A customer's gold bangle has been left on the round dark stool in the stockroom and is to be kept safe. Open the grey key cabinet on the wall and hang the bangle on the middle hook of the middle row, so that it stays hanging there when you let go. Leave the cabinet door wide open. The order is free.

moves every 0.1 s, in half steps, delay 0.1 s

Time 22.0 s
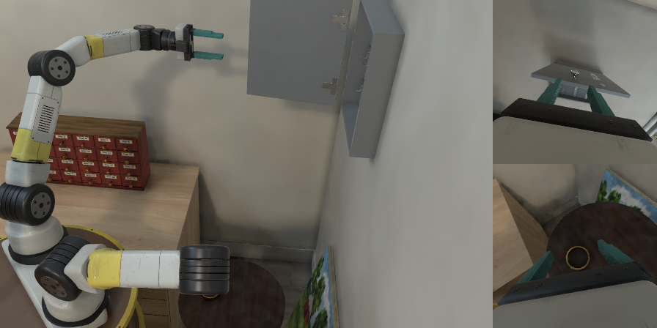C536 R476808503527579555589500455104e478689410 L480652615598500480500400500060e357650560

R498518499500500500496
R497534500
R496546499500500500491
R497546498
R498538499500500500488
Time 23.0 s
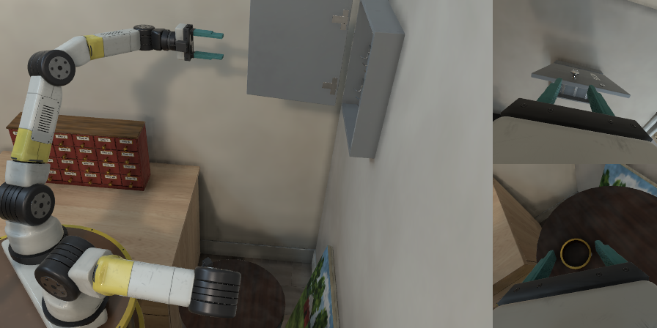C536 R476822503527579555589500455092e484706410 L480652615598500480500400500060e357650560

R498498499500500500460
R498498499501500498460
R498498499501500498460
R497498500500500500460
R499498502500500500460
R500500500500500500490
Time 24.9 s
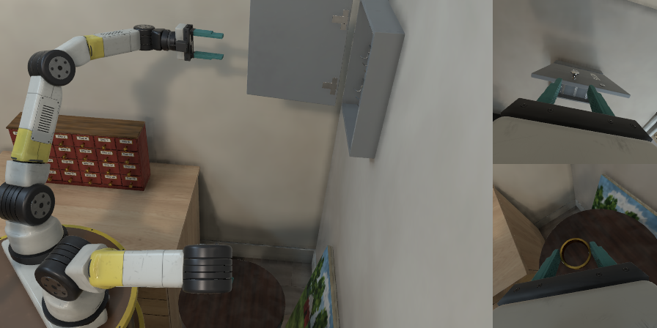C536 R485807507532578554588497453069e480691412 L480652615598500480500400500060e357650560

R555400527506512469500
R553400526506514467500
R552400525506514467500
R550398527506512467500
R549396528507512468500
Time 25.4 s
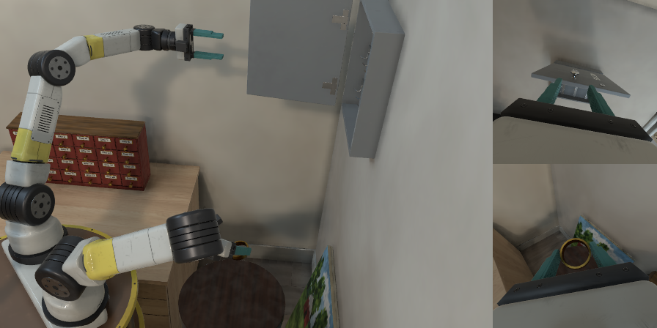C536 R500780515558562552578475443069e473674419 L480652615598500480500400500060e357650560

R545394530509512469500
R545396527509512469500
R543396529508512471500
R542394530508512471500
R539394531509512472500
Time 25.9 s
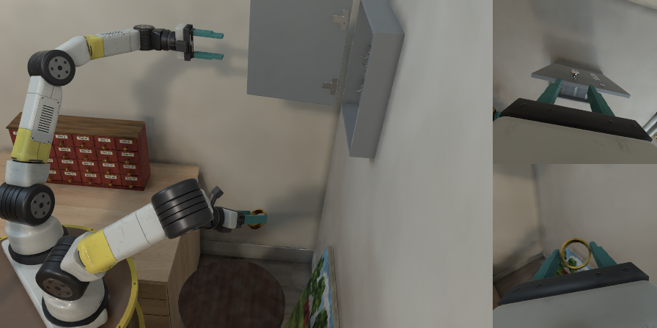C536 R513751523578539548562459433069e466663427 L480652615598500480500400500060e357650560

R539396528510512475500
R536394528508510476500
R535394530508510476500
R535394530510510477500
R535396530512510479500
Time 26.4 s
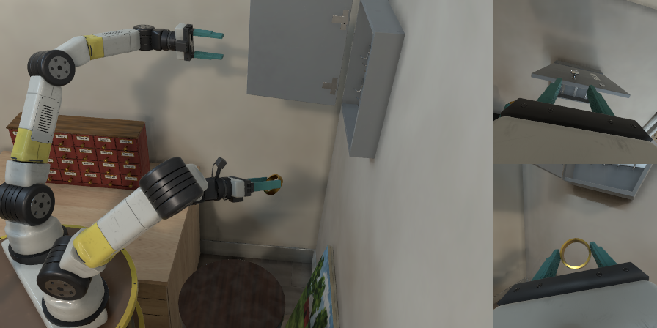C536 R523723531589516542544452424069e460655435 L479652615598500480500400500060e357650560

R536396528510510480500
R535396530512510481500
R535396530512510481500
R535396530511510483500
R535398527511510486500e507508526
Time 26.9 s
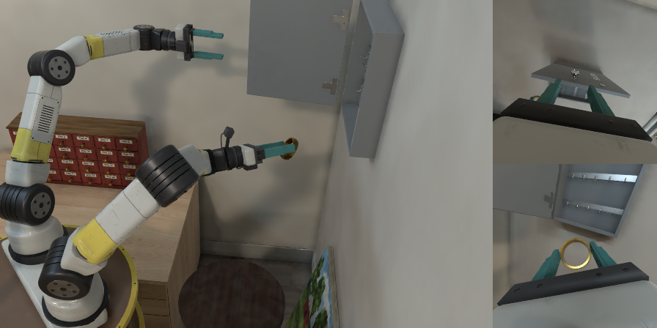C536 R534695540594496533528454416069e457653441 L479652615598500480500400500060e357650560

R535398527511510486500
R537398527511510486500
R540400526513510487500
R544402524511510489500
R547402524511510489500
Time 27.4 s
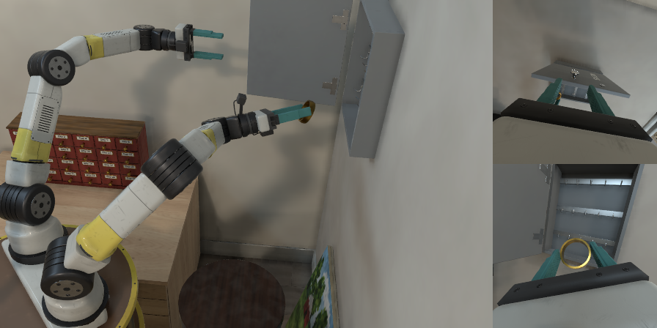C536 R545667548596482522514461409069e459654449 L479652615598500480500400500060e357650560

R552406521511510489500
R558414517510510490500
R560430511
R556446506
R543468500500500497500
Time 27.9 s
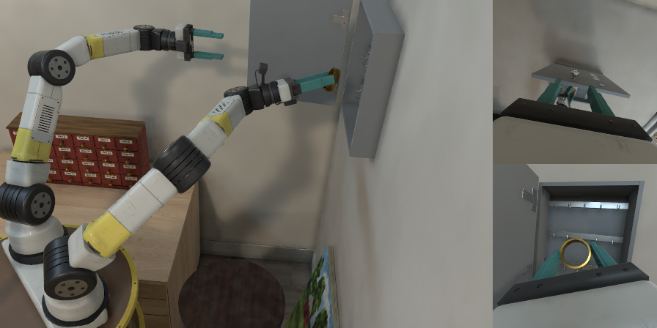C536 R561645553596474513504468405069e462660462 L479652616598500480500400500060e357650560

R525484497
R512494497
hold
R500498497
hold
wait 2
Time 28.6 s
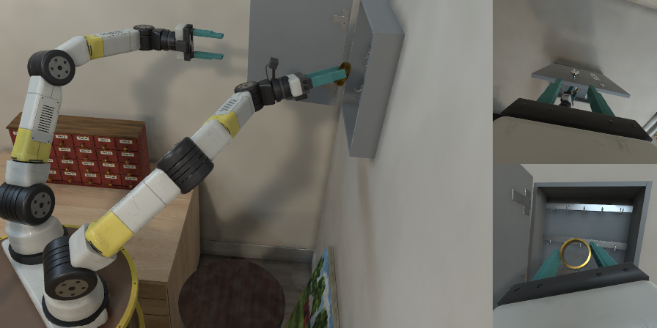C536 R567642553595473513503467406069e464663464 L479652615598500480500400500060e357650560

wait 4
R507496495
R515494494
R528496494
R538496494
R535500494
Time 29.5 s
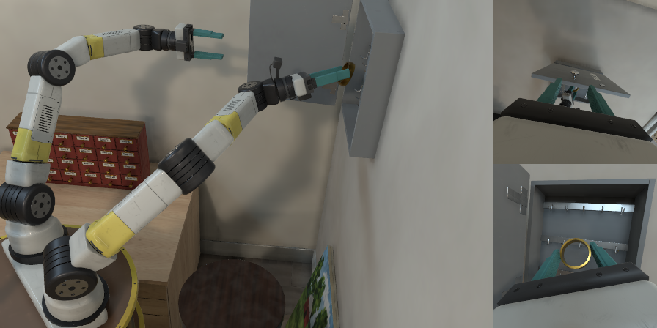C536 R570641553595473513503467406069e465664465 L479652615598500480500400500060e357650560

R525500494
R521502493 L497496498
R519504495
R516504495
R514506495
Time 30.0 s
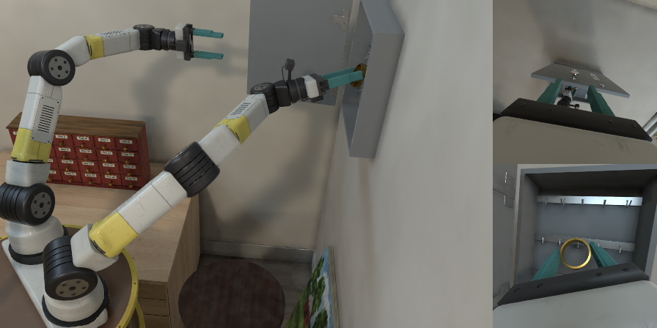C536 R578642552595473513503467406069e467668468 L479652616598500480500400500060e357650560

R510508497
R505510497
hold
R498500496
hold
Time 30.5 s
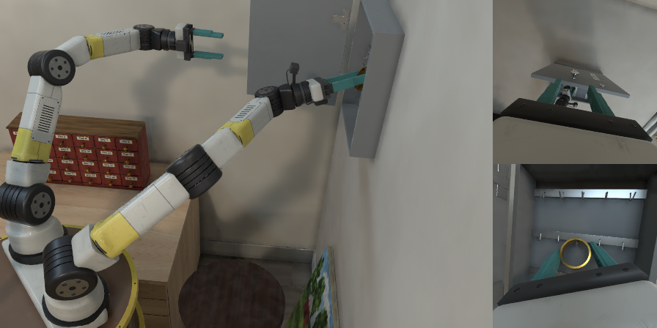C536 R581644552595473513503467406069e468670468 L479652616598500480500400500060e357650560

hold
R497498498500500500518
hold
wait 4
R495498496
R485498496
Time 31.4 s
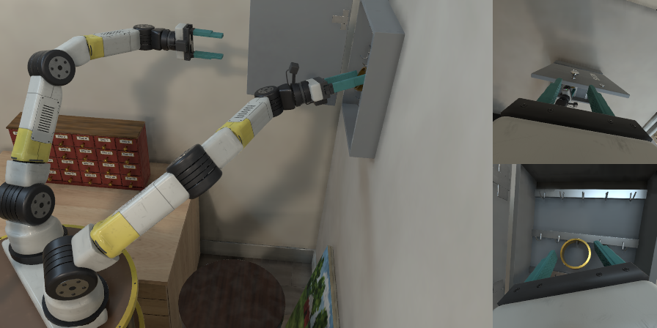C536 R581644552595473513504467406087e468670468 L479652616598500480500400500060e357650560

R468500498
R450502499
R430504499
R414506496e484470475
R408510494
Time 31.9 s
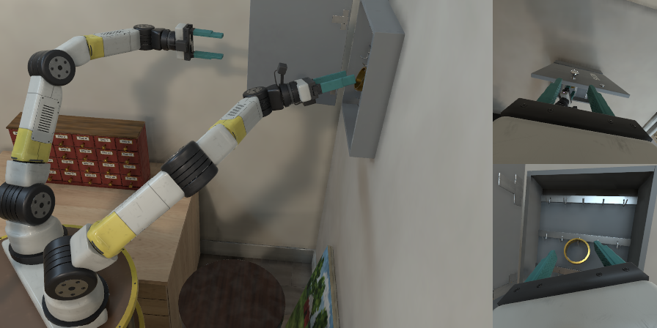C536 R570645552595473513504467406087e465664464 L479652616598500480500400500060e357650560

R407514493502500501500
R414514494
R425512495
R444510494
R464506494
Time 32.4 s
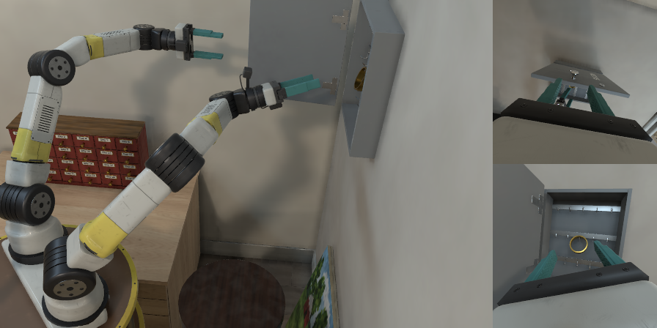C536 R547648551595473513504468405087e458655457 L479652616598500480500400500060e357650560

R481502495
hold
R497498498
hold
hold
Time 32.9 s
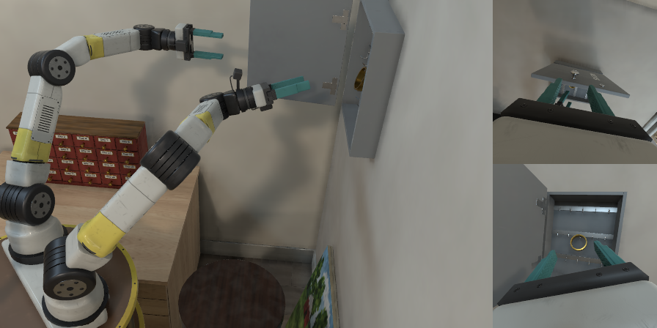C536 R542649551595473513504468405087e457654457 L479652616598500480500400500060e357650560

hold
hold
hold
hold
hold
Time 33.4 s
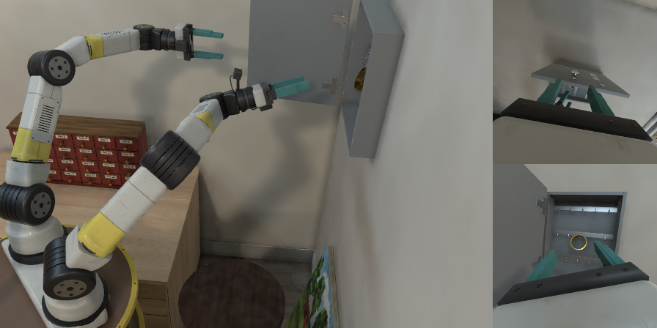C536 R542649551595473513504468405087e457654457 L479652616598500480500400500060e357650560

hold
hold
hold
hold
hold
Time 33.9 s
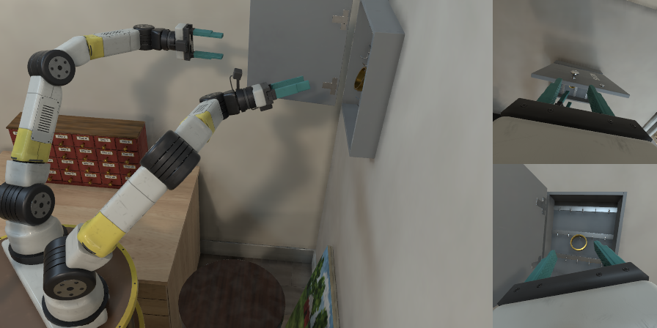C536 R542649551595473513504468405087e457654457 L479652616598500480500400500060e357650560

done
